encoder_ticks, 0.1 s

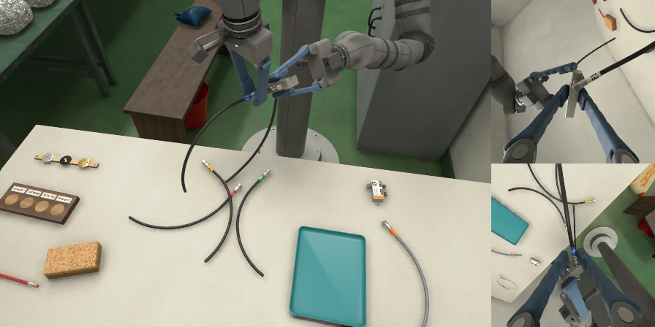R joints 88 6 -59 44 130 -144 -46, 663 -76 265, -10 8 -99, -65 -76 0, 18. L joints 29 19 -38 107 23 -23 73, 646 -29 278, 76 -64 13, 48 41 -77, 16. Camera 1228 13 753, -61 -13 -78, -16 99 -4
3044,2112,1376,2551,3529,408,1522,18,2376,2263,1620,3270,2309,1786,2883,16

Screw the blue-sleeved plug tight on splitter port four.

3044,2112,1376,2551,3529,408,1522,7,2377,2263,1620,3270,2309,1789,2882,0
